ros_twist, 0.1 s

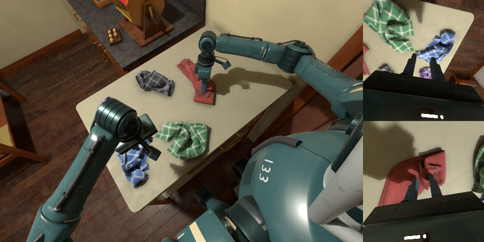R 517 -116 861, -19 19 -96, -67 69 27, 28. L 377 232 1014, 10 0 -99, 0 100 0, 35. Base. Camera 146 188 1505, 41 -17 -90, -56 -83 -9

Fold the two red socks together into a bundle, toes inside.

right_twist: {linear: {x: 0.015, y: -0.014, z: 0.090}, angular: {x: -0.08, y: -0.03, z: 0.00}}
right_gripper: {position: 0.032}
left_twist: {linear: {x: 0.000, y: 0.000, z: 0.000}, angular: {x: 0.00, y: 0.00, z: 0.00}}
left_gripper: {position: 0.035}
cmd_vel: {linear: {x: 0.000, y: 0.000}, angular: {z: 0.00}}
